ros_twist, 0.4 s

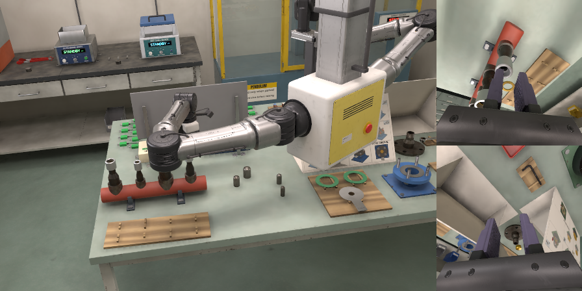R 300 -420 311, 0 0 -100, 52 -85 0, 34. L 391 356 238, 0 -1 -100, -98 21 0, 20. Base. Camera -836 1116 1045, 70 -51 -50, -61 -79 -6

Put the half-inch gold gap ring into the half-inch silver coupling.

right_twist: {linear: {x: 0.000, y: 0.000, z: 0.000}, angular: {x: 0.00, y: 0.00, z: 0.00}}
right_gripper: {position: 0.034}
left_twist: {linear: {x: 0.016, y: -0.009, z: 0.005}, angular: {x: 0.01, y: 0.00, z: -0.06}}
left_gripper: {position: 0.016}
cmd_vel: {linear: {x: 0.000, y: 0.000}, angular: {z: 0.000}}
